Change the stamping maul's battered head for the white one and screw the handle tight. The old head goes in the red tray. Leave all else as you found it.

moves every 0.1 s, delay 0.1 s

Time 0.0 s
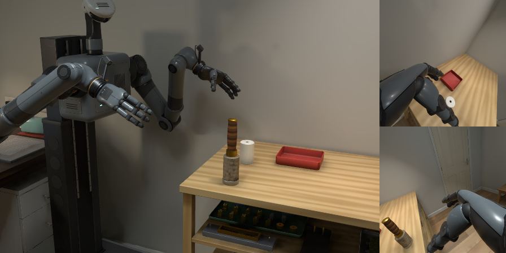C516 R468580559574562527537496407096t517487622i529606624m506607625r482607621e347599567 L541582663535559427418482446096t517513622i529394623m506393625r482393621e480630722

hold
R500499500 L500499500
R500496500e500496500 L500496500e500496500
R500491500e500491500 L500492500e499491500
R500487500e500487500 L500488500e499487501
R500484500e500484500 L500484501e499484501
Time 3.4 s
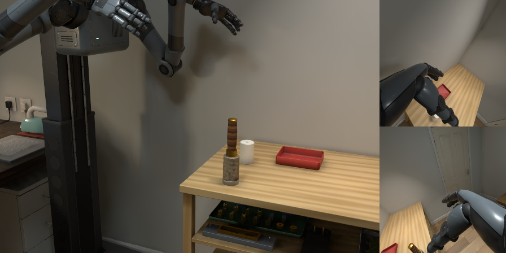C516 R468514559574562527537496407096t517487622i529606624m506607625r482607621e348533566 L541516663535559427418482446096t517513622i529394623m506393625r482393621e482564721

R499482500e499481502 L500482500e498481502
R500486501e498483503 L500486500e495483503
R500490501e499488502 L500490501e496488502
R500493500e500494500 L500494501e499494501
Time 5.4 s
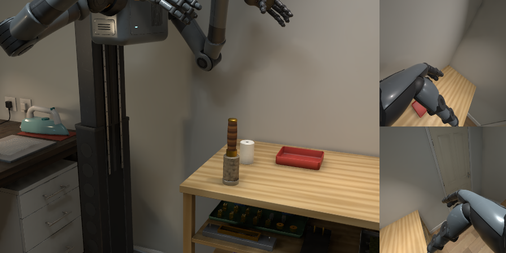C516 R504506531575563523532496405096t517487622i529606623m506607625r482607621e382523547 L582508632530559425415482451096t517513622i529394623m506393625r482393621e524554694

hold
hold
hold
hold
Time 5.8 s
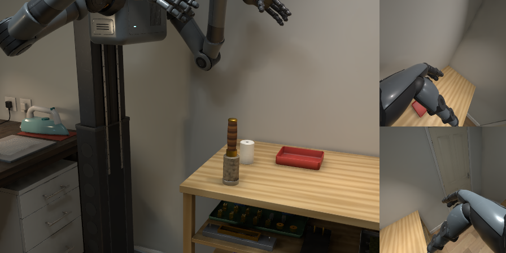C516 R501504533575562522532495405096t517487622i529606623m506607625r482607621e382523547 L579506633531559425415483451096t517513622i529394623m506393625r482393621e524554694

R507502500507497497500t500503501i500497501m500496500r500496500 L503505497t500497501i500503501m500504500r500504500
R508501505515494493500t500509502i499491501m500491500r501491500 L499508497501500501500t500491502i499509501m500510500r501509500
R510501508523491490500t500511502i499489501m500488500r501488500 L496512497502500501500t500489501i499511501m500512500r501512500
R512502508529489488500t500511501i499488500m500488500r501489500 L497514495502499501500t500493501i499506500m500505500r500505500
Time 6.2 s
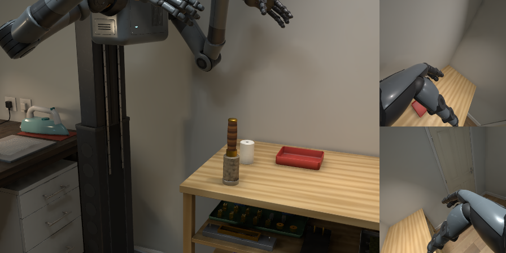C516 R505505533577556532536504407096t517490623i529602625m506603625r482602621e383526547 L581509632530560426415482451095t517510623i529398625m506397625r482397621e523555695

R514501506532490489500t500511500i499489500m500488500r501488500 L499516493502499502500t500496500i500503500m500504500r500504500
R513499504533490492500t500509500i499489500m500488500r501488500 L501517493502500502500t500491501i500506501m500504500r500502500
R511499504534490495500t500509500i500495500m500495500r500495500 L501517494502500501500t500498500i500502500m500502500r500502500
R509498505534491497500t500503500i500496500m500496500r500496500 L499516494502500501500t500493500i500504500m500502500
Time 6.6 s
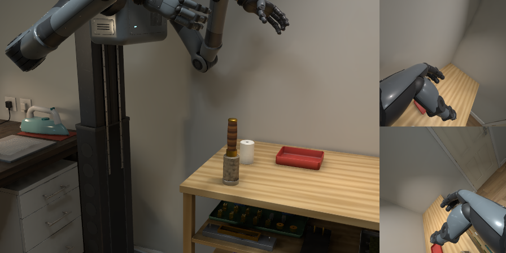C516 R510504537576521562552538424066t517505624i527587625m506588625r484587621e390535549 L580516629530563428416482449078t517500624i528406625m506405625r483405621e520557696

R507497504534492498500t500502500m500498500 L497515495502500502500t500503499i500498499m500499500
R506497503535492500500t500502500e520514502 L497515495i500498500
R506498502535493503500t500508500i500495500m500498500e518511501 L498515495501500501500
R506498500534493505500t500499500i500499500m500499500 L498516495502500501500
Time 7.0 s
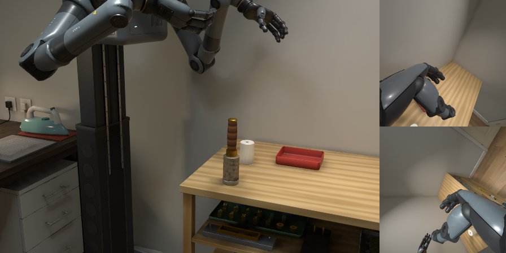C516 R513502539567481572562568460058t517509624i527583625m506584625r484584621e399541549 L579523627528565430416481449075t517498624i528407625m506406625r483405621e517558697

R506499499533493507500t500504500i500497500m500498500 L498516495502500501500e496501506
R505499500533494508500t500498500i500502500m500501500 L498516495501501501500
R505499500533494510500m500501500 L497516495501501501500
R505500499533494512500m500501500 L496516495501500501500
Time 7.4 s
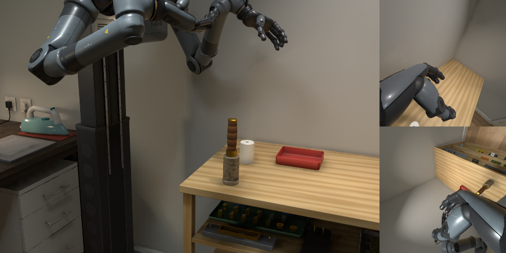C516 R516501539564452561556583507053t517512624i527581625m506582625r484583621e404544549 L579530624527567431416481449077t517500623i528406625m506406625r483406621e514559700

R506502499532495513500 L496516495501500501500
R507503499532495514500 L497516495501501501500
R508504499532495515500 L496516495502501501500
R509504500531496516500 L496517496502501501500
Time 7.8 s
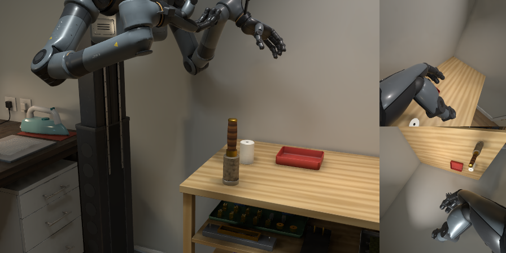C516 R519501537570440538537577552055t517511624i527582625m506583625r484583621e406544549 L577537622526569432416481449077t517500623i528406625m506406625r483406621e511560701

R510506501530496518500 L496517495e494501508
R511507503530496519500 L495517495501501500500
R512508504529497520500 L495517496501502500500
R512509505529497520500 L494518496
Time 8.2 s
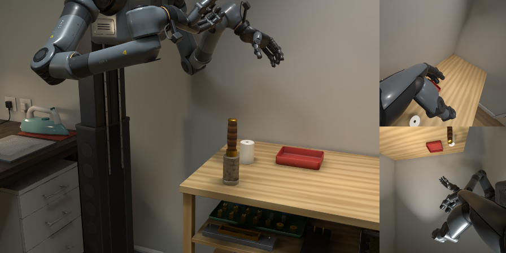C516 R524504537584448515516550585056t517511624i527582625m506583625r484583621e406543547 L575545620524571433415482450077t517500623i528406625m506406625r483406621e508561704

R513511506528498521500 L494518496501502500500
R514513508528499522500 L494518495501502500500
R515514510527499523500 L493519496501502500500
R516516512527500524500 L492520495500502500500
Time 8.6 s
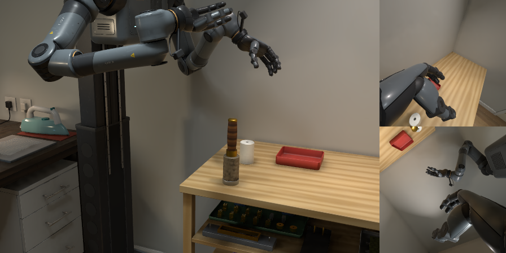C516 R530510539596474500503511599056t517511624i527582625m506583625r484583621e406540545 L573553618522572434414483452077t517500623i528406625m506406625r483406621e504562706

R516517514526501524500 L493520496500502500500e493500509
R516518516526501524500 L492520496501503499500e495500509
R516521519525502525500 L491521496501503499500e493500509
R516523521524504526500 L491522496500503499500e491499508
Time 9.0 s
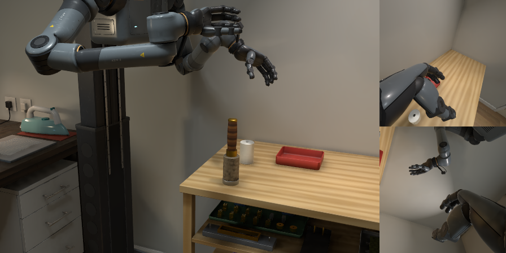C516 R537518545599511496507472596056t517511624i527582625m506583625r484583621e407534539 L569562616520572434412484455077t517500623i528406625m506406625r483406621e501562710

R515524524523506527500 L490522496500503499500e491499508
R514526526522507527500 L489523496500503499500e491499508
R514528527522509527500 L489524496500503499500e492499508
R513529527520510526500 L488523496500504498500
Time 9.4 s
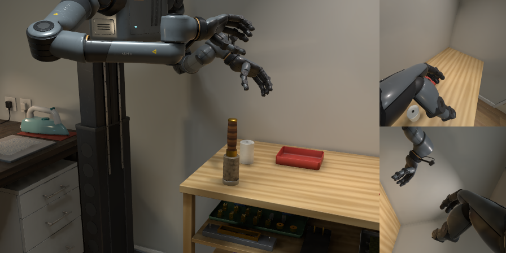C516 R544531555587550499531448579056t517511624i527582625m506583625r484583621e410523532 L565572614519572433410485459077t517500623i528406625m506406625r483406621e497562714

R511529526518511524500 L488523497501504498500
R508527526516512523500 L489522497501504499500
R506526525514513521500 L489521497500504499500
R505525522512515519500 L488520497499503498500
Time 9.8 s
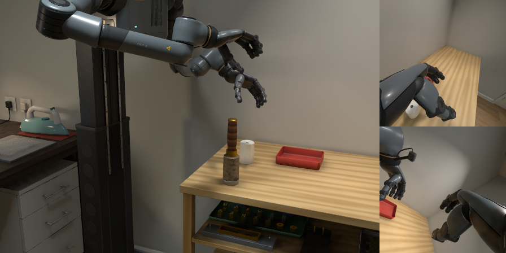C516 R548544567563578505563446555056t517511624i527582625m506583625r484583621e421507524 L560582612516573433407488464077t517500623i528406625m506406625r483406621e493561717

R503526521510516519500e537466496 L487520497499504498500e495498506
R502529523510519520500 L486523497500505498500e496498507
R500534524509522521500 L485526498500505497500e494499505
R498535523507525521500 L483527497500505497500e493499505
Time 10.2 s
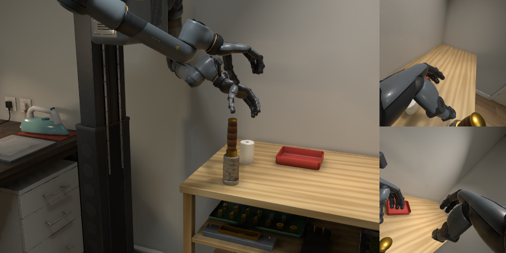C516 R549557577539592507588460527056t517511624i527582625m506583625r484583621e438494523 L554592610515572432405491470077t517500623i528406625m506406625r483406621e490561719

R496534521506527519500 L482527497500505497500e493499504
R494532518504529517500 L481528498500505497500e492499503
R492530515501530515500 L482527498500505497500e493499502
R491524511498529512500 L483525498500505497500e494500501
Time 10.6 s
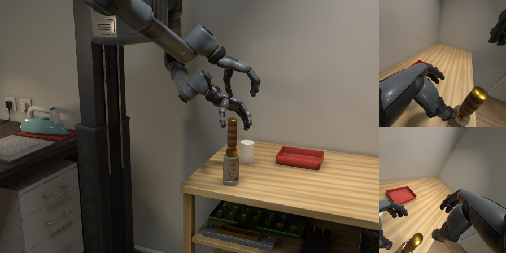C516 R547572586514599506598487484056t517511624i527582625m506583625r484583621e455496527 L546604609513572431403496477077t517500623i528406625m506406625r483406621e487560721

R492518507497525508500 L485521499499504498500e495500500
R495513505498518505500 L489515499499503499500
R497508504499512503500 L493509499500502499500
R498503502499506502500 L496504499
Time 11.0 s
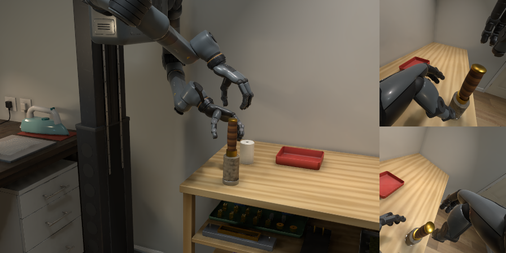C516 R543581589502600501586499450056t517511624i527582625m506583625r484583621e467503533 L540613608511571430401499483077t517500623i528406625m506406625r483406621e485560721

R500501500
L500500500
R500500501
hold
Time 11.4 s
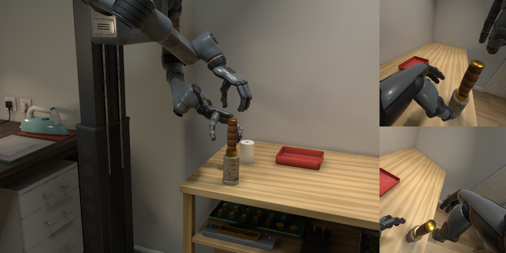C516 R542582589500600500583500445056t517511624i527582625m506583625r484583621e468504534 L539614608511571430401500484077t517500623i528406625m506406625r483406621e485560721

hold
R499505502i500499500r500499500 L501507493t500498500i500499500r500502500
R499512504t500505500i500497500m500498500 L502514484t500493501i500502500m500502500
R499519505t500501500i500499500m500499500 L504520477t500499500i500501500
R499523503t500505500i500497500m500498500 L504524475t500496500r500501500
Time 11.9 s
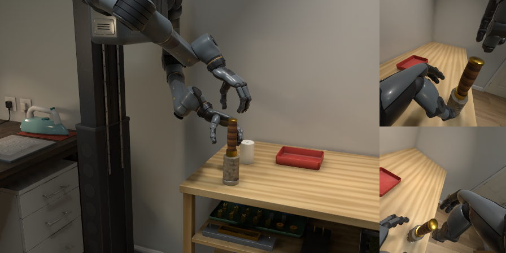C516 R542584590500600500584500445054t517511624i527581625m506583625r484583621e469506535 L540617605511571430401500484075t517498624i528406625m506406625r483407621e485562717

R499522502t500498500i500501500m500500499e503510505 L504524475t500502500i500501500
R499518501m500500499 L503522477t500502500
R500513501t500497499m500501500 L502517482
R500510500 L502512489
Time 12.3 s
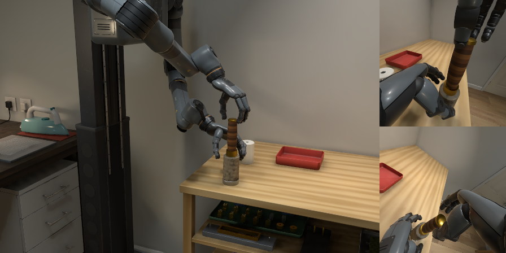C516 R542594591500600500584500445052t517513624i527581625m506582624r484583621e470511537 L542628594511571430401500484073t517497624i528408625m506407625r483408621e488565704

R500506500 L501506494
L500502498
hold
hold
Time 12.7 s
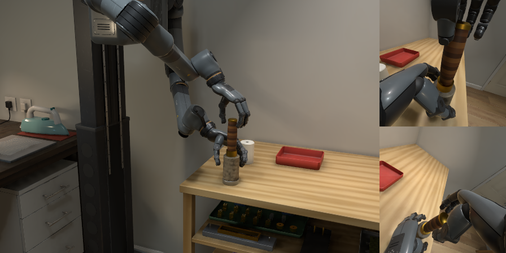C516 R542597591500600500584500445054t517511623i527581625m506583624r484583621e470513538 L542631590511571430401500484074t517498624i528408625m506407625r483408621e490566699

R498500501t500504500i500497500m500497500r500497500 Lt500498500i500502500m500503500r500503500
R498500502t500506500i500495500m500495500r500495500 Lt500495500i500504500m500505500r500505500
R498500502m500495500 Lm500505500
Rt500504500i500495500m500495500r500495500 Lt500495500i500504500m500505500r500505500
